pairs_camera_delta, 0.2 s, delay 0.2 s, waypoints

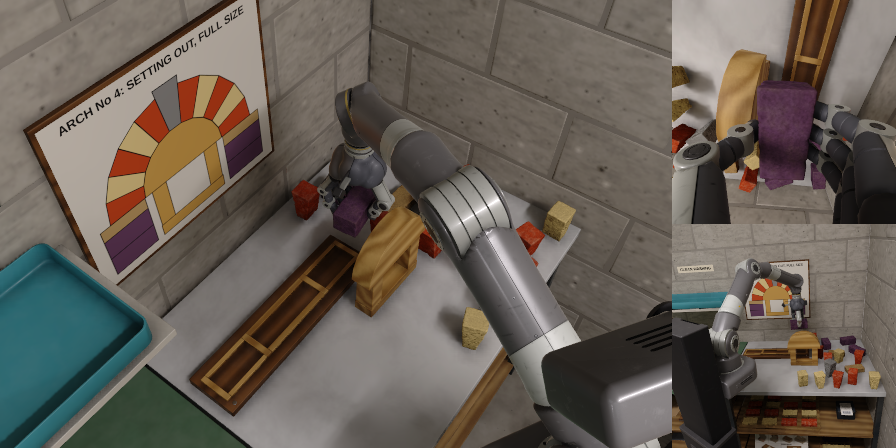R 46 -42 1450, 0 60 80, -87 -40 30, 50, tips 0 -37 175, 30 36 178, 0 36 178, -30 36 178. Base. Camera 1376, -1 -64 -77

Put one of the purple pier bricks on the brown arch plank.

position x=-33 y=+11 z=+39 rotation rx=+0.5 ry=+0.9 rz=+1.9 grip=-14 thumb thumb_x=+0 thumb_y=+21 thumb_z=-5 index index_x=+0 index_y=-12 index_z=-2 middle middle_x=+0 middle_y=-12 middle_z=-2 ring ring_x=+0 ring_y=-12 ring_z=-2 | base forward=+0 left=+0 turn_left=+0.1
